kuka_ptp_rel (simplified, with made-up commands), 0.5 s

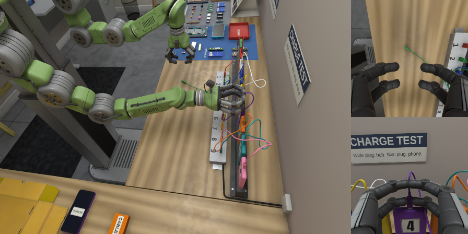R joints -14 21 7 68 99 16 -18, 796 -81 193, 100 0 6, 0 -100 0, 0, tips 19 -6 131, 18 5 130, -18 12 130, -18 -12 130. L joints -4 -9 88 38 110 159 -66, 513 173 158, 0 1 -100, 100 0 0, 37, tips 18 27 130, 18 -26 130, -18 -26 131, -18 26 130. Torso joints 683. Base. Camera 712 -602 756, -22 58 -78, 97 18 -14

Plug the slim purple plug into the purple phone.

R: PTP_REL {A1 0.17, A2 1.44, A3 -2.54, A4 -0.11, A5 -4.17, A6 -0.39, A7 4.54}
R: GRIP(0.3)
L: PTP_REL {A1 0.00, A2 0.54, A3 -0.42, A4 -0.24, A5 0.06, A6 -0.07, A7 0.06}
